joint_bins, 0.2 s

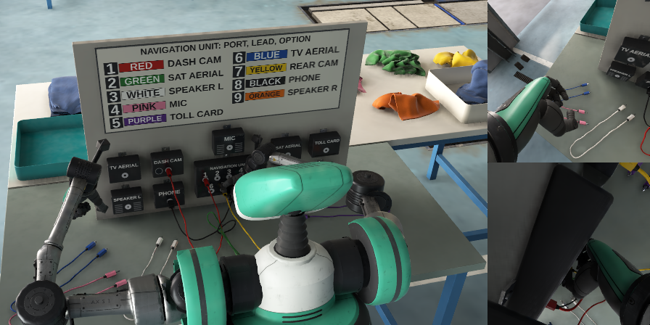R joints 93 23 -87 66 -88 64 -38, 661 7 84, 25 84 -48, 2 -50 -86, 1, tips 16 35 107, 18 57 109, 7 45 63, -10 43 55, -22 42 50. L joints 137 92 -104 117 -99 89 -98, 459 397 247, 11 -41 -91, -61 -74 26, 12, tips 17 -28 107, 17 -66 108, 6 -44 75, -10 -40 66, -22 -39 59. Torso joints 204. Base. Camera -829 368 1272, 79 -23 -57, -25 -97 3

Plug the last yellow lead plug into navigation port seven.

128 136 126 145 125 126 137 0 128 128 128 128 128 128 128 128 128 128 128 128 128 128 128 128 129 128 129 128 129 128 31 128 128 128 128 128 128 128 128 128 128 128 128 128 128 128 128 128 128 128
